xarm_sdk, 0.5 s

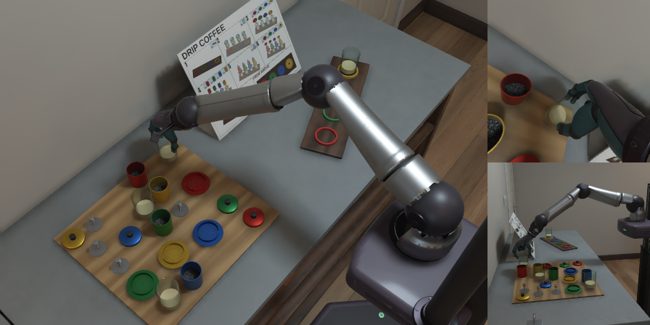R 787 102 942, 0 0 -100, 100 -7 0, 51, tips 15 13 124, 24 80 125, 6 79 125, -10 40 63, -21 39 57. Base. Camera -35 720 2180, 39 -46 -80, -76 -65 0
arm.set_servo_cartesian([787.4, 101.6, 942.1, 179.9, -0.1, 86.3])
arm.set_gripper_position(456)
arm.move_thumb(15.5, 13.0, 124.4)
arm.move_index(23.8, 79.5, 125.3)
arm.move_middle(6.1, 79.5, 125.1)
arm.move_ring(-9.9, 40.2, 63.2)
arm.move_little(-20.9, 39.3, 57.2)
base.move(0.0, 0.0, 0.0)

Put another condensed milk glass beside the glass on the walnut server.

arm.set_servo_cartesian([786.9, 101.0, 988.0, 179.9, -0.1, 86.3])
arm.set_gripper_position(321)
arm.move_thumb(16.4, 32.9, 121.5)
arm.move_index(22.9, 68.6, 124.3)
arm.move_middle(6.1, 67.5, 123.0)
arm.move_ring(-9.8, 40.6, 57.8)
arm.move_little(-20.7, 39.5, 53.8)
base.move(-0.1, -0.1, 0.0)
